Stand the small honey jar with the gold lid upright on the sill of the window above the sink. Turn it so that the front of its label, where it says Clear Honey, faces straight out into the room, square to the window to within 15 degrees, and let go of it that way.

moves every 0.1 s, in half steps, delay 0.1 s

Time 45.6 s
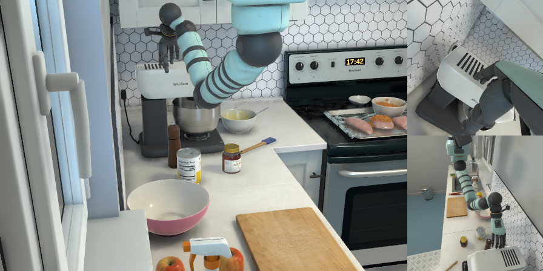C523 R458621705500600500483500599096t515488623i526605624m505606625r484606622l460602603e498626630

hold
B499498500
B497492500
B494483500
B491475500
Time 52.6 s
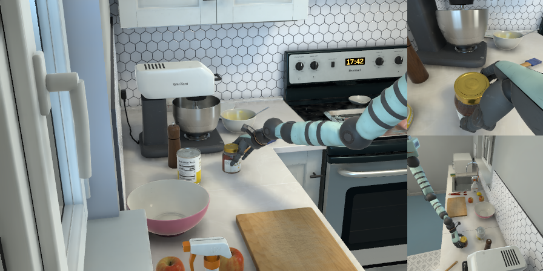C523 R519703674441581498496500600064t515506624i524586626m505585625r486584622l464585609e606643587

Rt504546488i498479498m500486497
Rt504542488i498476497m500481497r500499500l500499500
Rt504535491i498478498m500481497r500497500l501497500
R500496500t503530493i499483499m500484498
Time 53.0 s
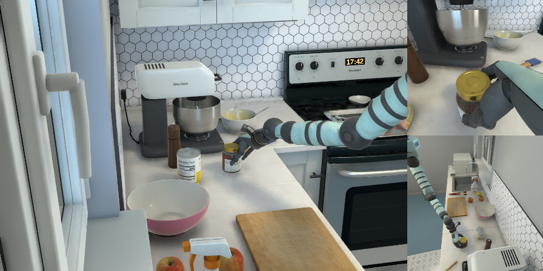C523 R519703674441581498496500600061t514513625i524588626m505589625r486584622l464584609e606643587

R500490500t503525496i499486500m500487499
R500474500t503519498i499490500m500489499r500497500
R498458502t503514499i499493500m500491500r500498500
R498446502t502512499i500494500
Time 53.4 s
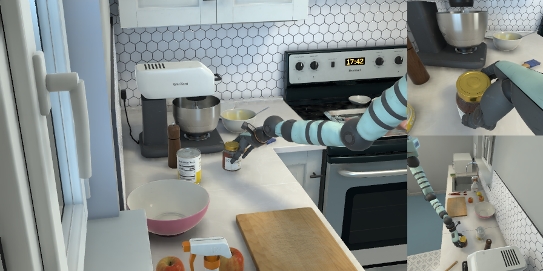C523 R519699673441581498496500600062t515511625i524587626m505588626r486582622l465582609e606644586

R500436502t502514499i499493500m500490499
R500434502t502520497i499490499m500489498r500497500
R500442502t503528495i499486499m500487497r500496499
R500460500t503531495i499485499
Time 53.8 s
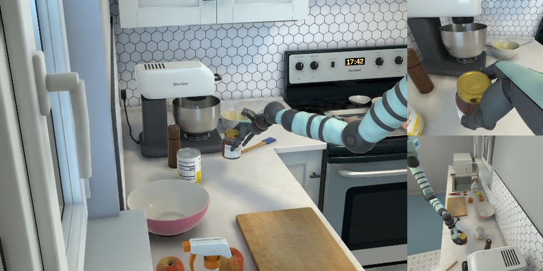C523 R519686674441581498496500600062t515510624i524586626m505587626r486580622l465582609e607645585

R500480500t503529495i499487499r500500499
R500492500t502527496i499488500
Rt502525496i499489499m500489498
Rt502523497i499490500m500489499r500498500
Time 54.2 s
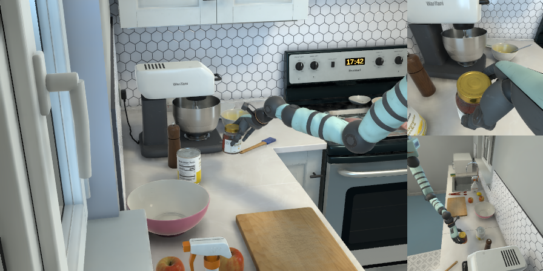C523 R519683673441581498496500600061t515510624i524586626m505587625r486581621l465582609e607645585

Rt503522498i499491500
Rt503521498m500490499
Rt503520498r500499500
Rt502523497i499490500m500489498
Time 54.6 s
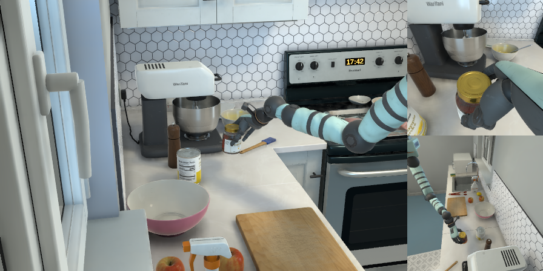C523 R519683674441581498496500600062t515510625i524587626m505587626r486580621l465582609e607645585

R498498502t502525496i499488499m500488498
Rt502526496
Rr500498500
R500496500
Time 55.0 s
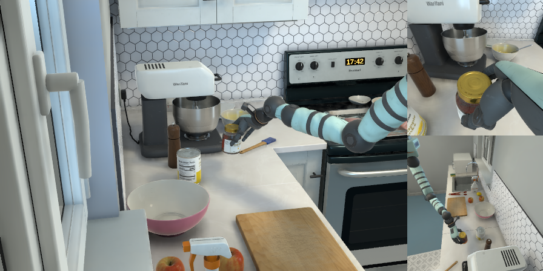C523 R519683674441581498496500600061t515510625i524586625m505587626r486580621l465582609e607645585

Rt503525496i499489500
R498494498t503523497i499490500m500489498r500499500
R496490494
R488480480
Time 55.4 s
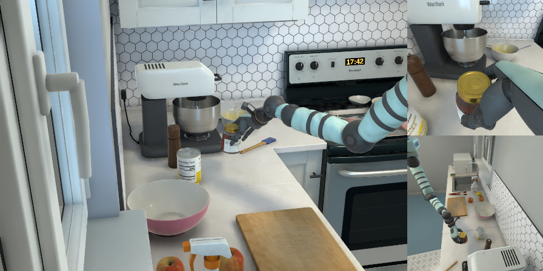C523 R519682673441581498496500600061t515510625i524586626m505587626r486580621l465582609e607645585

R481466462
R469454442500498500500
R463448429500496500500
R459446421500494500500
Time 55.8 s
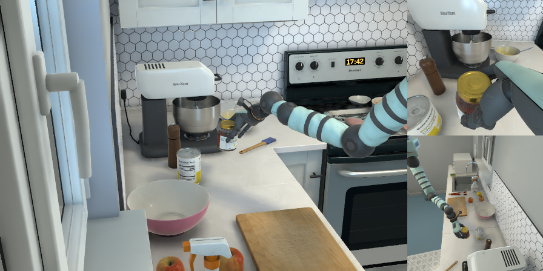C523 R514674663441581497495500600061t516510625i524586626m505587626r486580621l465582609e605647580

R457450417500494500500
R457456415500492500500
R457460413500490500500
R459462413500488500500
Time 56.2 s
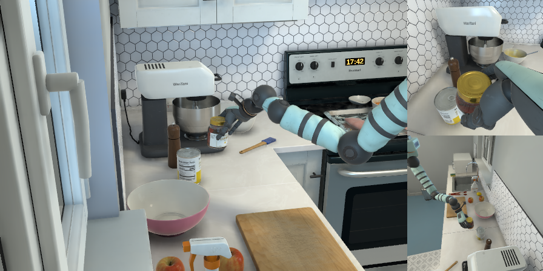C523 R505665645442581494490500600061t516510625i524586626m505587626r486580621l465582609e601648572

R457464411500486500500
R459468411500486500500t501524496
R461470409500486500500
R463470407500484500500
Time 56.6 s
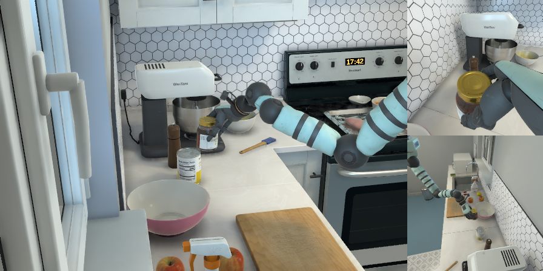C523 R496657625442581489480500598061t515510625i524586626m505587625r486580621l465582609e596648565

R463474407500482500500
R465476408500482500500t502522497
R469476406498482500500t502521497
R471474404498482500500i499490500
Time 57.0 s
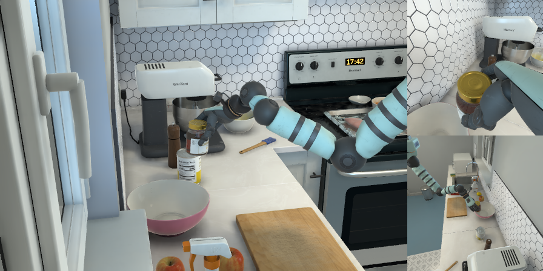C523 R488652603444581481468500595061t515510624i524587626m505587625r486580621l465582609e592647557

R473476404500482500500t503520498i499491500
R475476404500480500500
R477476404500480498500
R479476402500480500500
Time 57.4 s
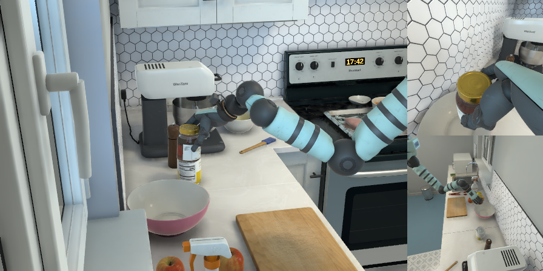C523 R483647582448581473454500589062t515510624i524586626m505587625r486580621l465582609e588645549

R481478400500480500500t502522497i499490499
R485480402500480500500t502523497
R483476402500480500500
R487478402500480500500
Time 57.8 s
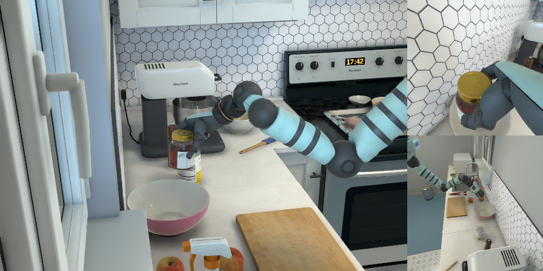C523 R479643559452581466441500581062t515510624i524586625m505587625r486580621l465582609e584643541

R487478400500480500500t502522497i499491500r500500501
R491478400500480500500t502521497
R491476400498482500500t502520498i500492500m500490499
R493478402498482500500r500499500
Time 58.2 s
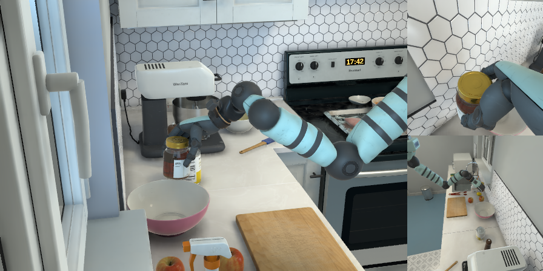C523 R477638536458581459430500571062t515510624i524586625m505587625r486581622l465582609e581640532

R491476400500482500500
R493476400500484500500i499491500
R493474400500484502500t502521497m500489498
R493478402500484500500
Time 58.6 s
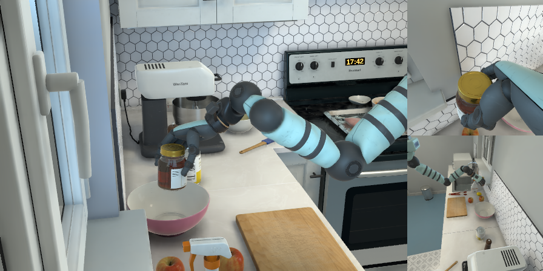C523 R476634514463581454421500562062t515510624i524586625m505587626r486581622l465582609e579635523

R491476400498486500500
R487474400498488500500
R487478400500490500500
R481478400500494500500
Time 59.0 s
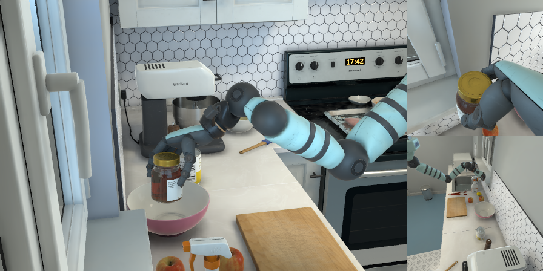C523 R474629492469581450416500553062t515510624i524586625m505587625r486581622l465582609e577630513

R473482402500496500500
R461486407
R449494413500502500500t501520498
R441502429500506502500
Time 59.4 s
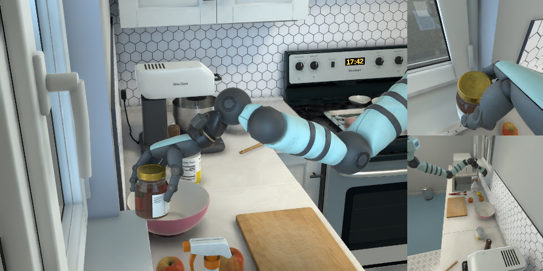C523 R467627470470581450414500551062t515510624i524586625m505587625r486581622l465582609e575621504

R437512451500508502500
R448518473500508500500
R468510490498506502500t502521497
R486504500t502522497
